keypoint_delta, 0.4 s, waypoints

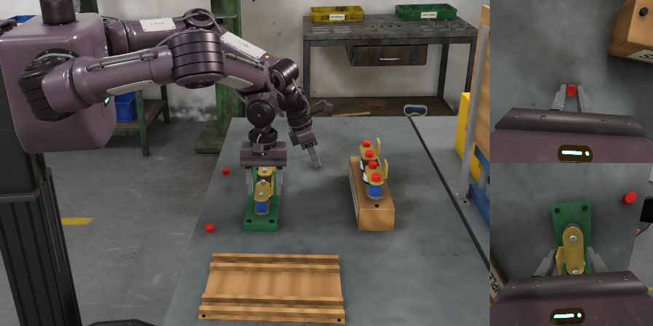R 24 618 1198, 0 100 0, -100 0 9, 58. L 183 665 1459, 34 94 1, 3 0 -100, 20. Base. Camera 684, -2 41 91, 100 4 0

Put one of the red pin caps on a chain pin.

R499493500505500500496501501 L500494499500500519500500481 B500500500
